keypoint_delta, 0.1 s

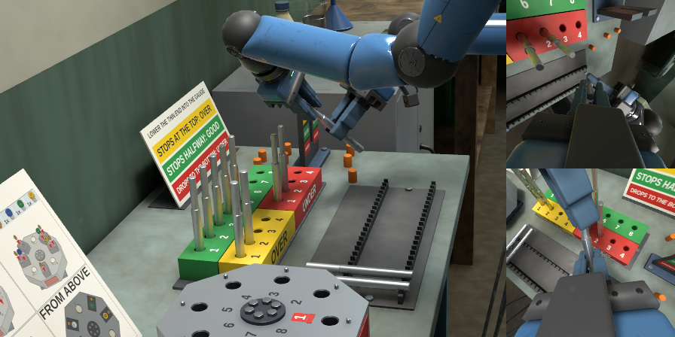R 113 528 1476, -65 71 -27, -39 -1 92, 14. L 66 476 1456, 46 76 46, 41 -65 64, 18. Base. Camera 681, -3 37 93, 100 8 0

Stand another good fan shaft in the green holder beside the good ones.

R500500500495499513506499487 L500500500496505494503493506 B500500500
